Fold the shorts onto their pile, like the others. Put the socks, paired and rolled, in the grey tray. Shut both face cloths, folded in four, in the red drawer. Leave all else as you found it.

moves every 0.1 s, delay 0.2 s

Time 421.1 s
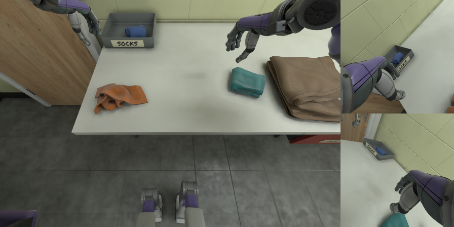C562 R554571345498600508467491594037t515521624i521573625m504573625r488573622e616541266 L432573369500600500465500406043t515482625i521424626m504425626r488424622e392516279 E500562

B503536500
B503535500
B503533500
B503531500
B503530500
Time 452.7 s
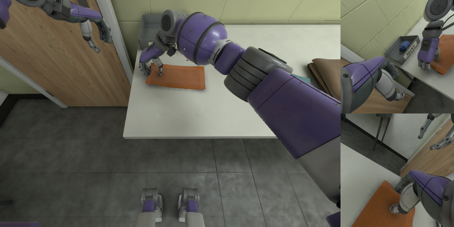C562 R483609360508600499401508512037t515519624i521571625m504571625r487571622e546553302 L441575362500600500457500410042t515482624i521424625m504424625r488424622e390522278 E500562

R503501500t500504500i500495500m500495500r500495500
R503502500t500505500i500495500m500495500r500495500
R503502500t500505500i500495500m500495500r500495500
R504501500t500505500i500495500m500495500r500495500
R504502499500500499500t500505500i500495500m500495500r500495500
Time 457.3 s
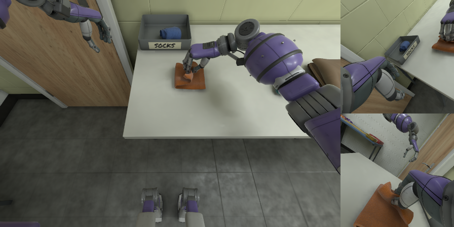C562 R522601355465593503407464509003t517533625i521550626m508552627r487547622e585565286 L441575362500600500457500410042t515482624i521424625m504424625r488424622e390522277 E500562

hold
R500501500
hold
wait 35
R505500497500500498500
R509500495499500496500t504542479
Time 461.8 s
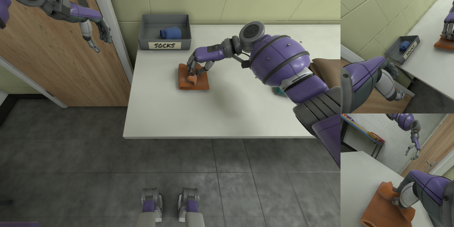C562 R526603354469595503405469509008t515534624i519556626m505558626r486560623e588564285 L441575362500600500457500410042t515482624i521424625m504424625r488424622e390522278 E500562

R500497500499500496500t500492500i500509499m500508500r501507499
R499497500500500496500t500499500m500503500
R500497500500500496500t500502500
R500497500500500497500i500499500r500501500
R500497500500500497500i500499500
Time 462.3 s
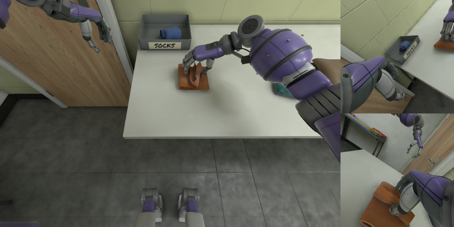C562 R526601354476597502403476509049t515515625i521579625m504578625r488578622e588562286 L441575362500600500457500410042t515482624i521424625m504424625r488424622e390522277 E500562

R500497500499500496500
R500497500499500496500
hold
hold
hold
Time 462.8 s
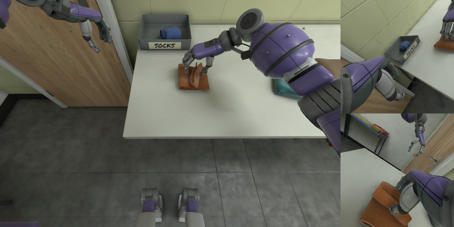C562 R527600354483598501402483509047t515516624i521578625m504578625r488578622e588560287 L441575362500600500457500410042t515482624i521424625m504424625r488424622e390522277 E500562

R498492500500501498500
R496483500500503497500
R496479500500504496500
R497479500499504496500
R497479501499504496500
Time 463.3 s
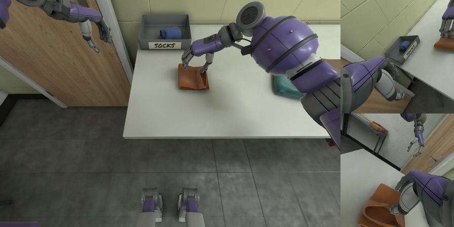C562 R526595354486599502402486512047t515516624i521578625m504578625r488578622e589558288 L441575362500600500457500410042t515482624i521424625m504424625r488424622e390522277 E500562

R498480501500505497500
R509484498500508498500
R520487495500511499500e522492487
R526489494500513500500e526492483
R527490494500514500500
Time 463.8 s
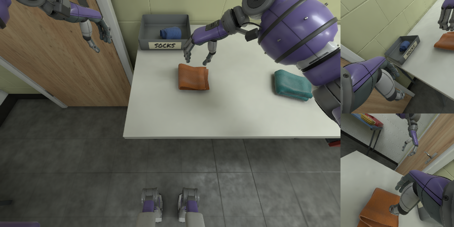C562 R528585353492600502403491523047t515516624i521578625m504578625r488578622e592553288 L441575362500600500457500410042t515482624i521424625m504424625r488424622e391522277 E500562

R526490494500513500500
R527489494500513500500
R527490494499513500500
R526490494500513500500
R526489495500514500500
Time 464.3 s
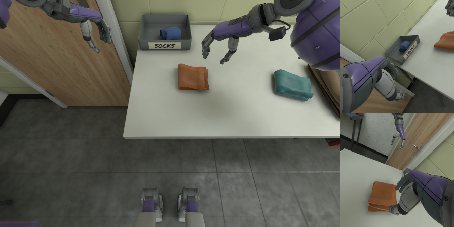C562 R542580350493600504412492547047t515516624i521578625m504578625r488578622e604550279 L441575362500600500457500410042t515482624i521424625m504424625r488424622e390522278 E500562

R526489495500514500500
R526489494500513500500
R524491494500512500500
R515494497500508500500
hold
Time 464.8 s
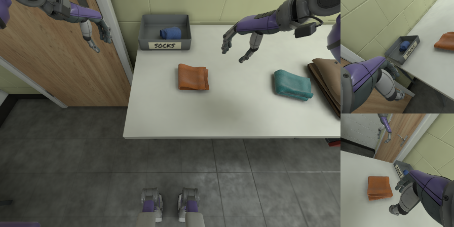C562 R556574347494600506427491567047t515516624i521578625m504578625r488578622e614545268 L441575362500600500457500410042t515482624i521424625m504424625r488424622e390522278 E500562

R501500500
hold
R500500500 L502500500500501499500t500499500i500502500m500502500r500502500
L511503499501507498500t500495500m500501500
L521507499502513498500t500499500m500501500
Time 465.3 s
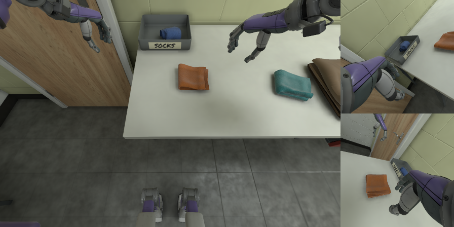C562 R559573346494600507430491571047t515516624i521578625m504578625r488578622e616544265 L441575362500600500457500410042t515482624i521424625m504424625r488424622e390522278 E500562

L525509498502516497500t500495500i500502500m500501500
L526508498503517497500t500501500i500500501
L526508498503517497500e507506508
L526509498503517497500e508506509
L525509498502516496500i500500499
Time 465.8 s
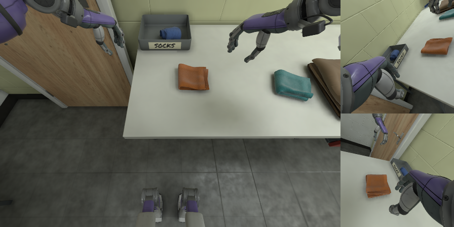C562 R559573346494600507430491571047t515516624i521578625m504578625r488578622e616544265 L453579361505600504436506424037t515478624i521426626m504426625r488425622e392526280 E500562

L526509498502516496500
L526508498503517497500
L525508498503517497500
L526509498502517497500
L526509499502516497500
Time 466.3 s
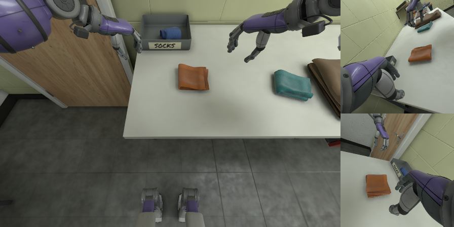C562 R559573346494600507430491571047t515516624i521578625m504578625r488578622e616544265 L467583360512599506416514447038t515480624i521426625m504427625r488425622e398531286 E500562

L526509499503516496500
L527509498503516496500e518510512
L535511496502515497500e524511515
L544513495501514497500e529514516
L548516493500513496500e533516516
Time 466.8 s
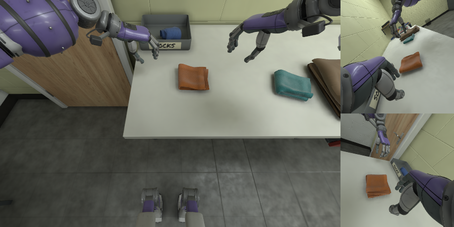C562 R559573346494600507430491571047t515516624i521578625m504578625r488578622e616544265 L482588359521598505405521476038t515480624i521426625m504427625r488425622e407538292 E500562

L550517493500513496500
L548515494501513496500
L545516493501512497500
L529516496501508498500
L509515499
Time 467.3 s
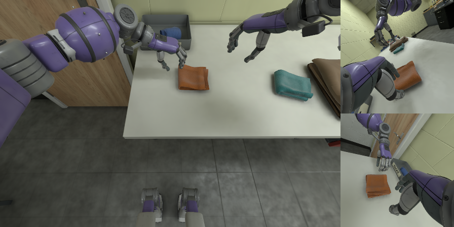C562 R559573346494600507430491571047t515516624i521578625m504578625r488578622e616544265 L508596355528596500404528500038t515480624i521426625m504427625r488425622e426547300 E500562

L499516500
L499516500
L500516500e504505499
L500514500e504504500
L500509500e503503500
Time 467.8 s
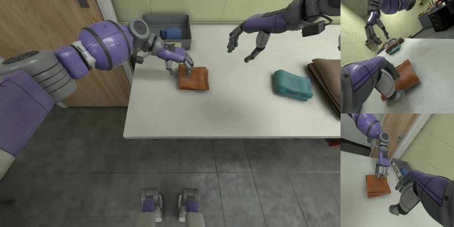C562 R559573346494600507430491571047t515516624i521578625m504578625r488578622e616544265 L513605354529596499404529505038t515480624i521426625m504427625r488425622e434553301 E500562

hold
L500501500
Li500500501
Lt500498500i500501500m500502500r500503500
L501501500t500496500i500504500m500504500r500505500
L502501500i500505500m500504500r500505500
L502501500t500496500m500504500r500505500
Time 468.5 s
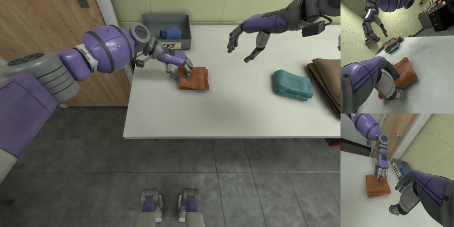C562 R559573346494600507430491571047t515516624i521578625m504578625r488578622e616544265 L513608355529596499404529504037t515479624i521427625m504427625r488427622e435554301 E500562

L502501500t500497500i500504500m500504500r500505500
L502501500t500497500i500505500m500504500r500505500
L502501500500500501500t500497500i500505500m500505500r500505500
L502501500t500496500i500505500m500505500r500505500
L502501500i500506500m500505500r500506500
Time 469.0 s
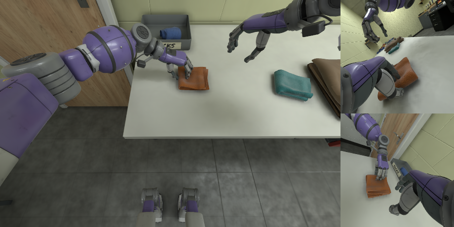C562 R559573346494600507430491571047t515516624i521578625m504578625r488578622e616544265 L514608354529596499404529504026t515474624i521433626m504433625r488434622e436554301 E500562

L502502500t500496500i500506500m500505500r500506500
L502502500t500495500i500507500m500505500r500506500
L502502500500500501500t500494500i500508499m500506500r500506499
L502502500t500498500i500509499m500506500r500506499
L502503500t500498499i500510499m500507499r500506499
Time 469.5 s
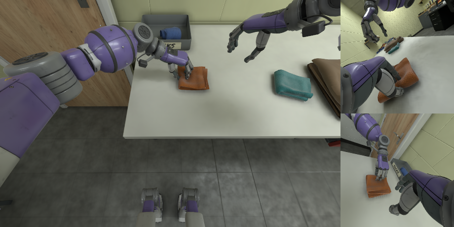C562 R559573346494600507430491571047t515516624i521578625m504578625r488578622e616544266 L515608354529596499404529504020t515473625i521438627m504438626r488442622e437554301 E500562

L502503500i500503499m500507499r500505500
Lm500507499r500505500
Lm500504499r500505500
Lt502479495i499514496m500505497r500503500
Lt504464488i498522492m500509495
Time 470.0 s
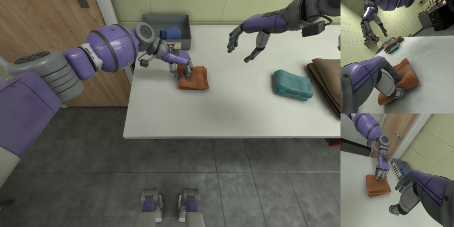C562 R559573346494600507430491571047t515516624i521578625m504578625r488578622e616544266 L516607355528596499404528504019t514477625i521442626m504443627r487449622e438553302 E500562

Lt506455479i498527487m501512493
Lt506460481i496524488m501511495
Lr500502499
L500498500499500501500t506462481i496524488m500511495
L501490500499500502500t506461481i496526488m500512495
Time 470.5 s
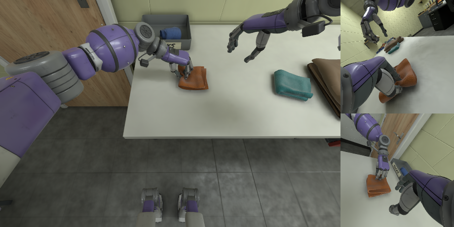C562 R559573346494600507430491571047t515516624i521578625m504578625r488578622e616544266 L516607355528596499404528504005t514467624i522448626m505446624r487451622e438553302 E500562

L502483500500500502500t506461480i496526487
L503479500500500502500t507460480i496527487m501513495
L503478500500500502500t507459479i496527486m501513494
L502479500
L501485500500500501500t507458479m499513494e496488502
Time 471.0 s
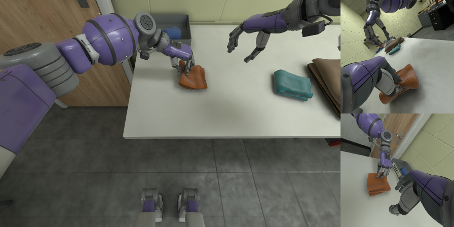C562 R559573346494600507430491571047t515516624i521578625m504578625r488578622e616544265 L517600354525597499403525504004t513468624i522449626m505448625r487452622e437550303 E500562

L501494500
hold
Lt507457479m503512494
hold
L500498499
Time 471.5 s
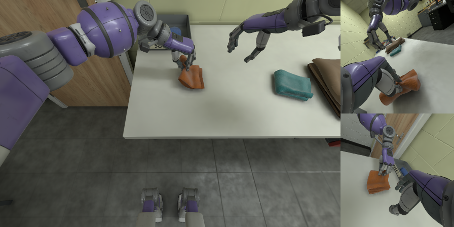C562 R559573346494600507430491571047t515516624i521578625m504578625r488578622e616544265 L518595354524597499403524504003t513468624i521450626m502450625r487453621e436545304 E500562

L501490499500499501500m499513493
L503481499
L504477499501498501500t506457478
L503476499500498502500
L503476499500498502500
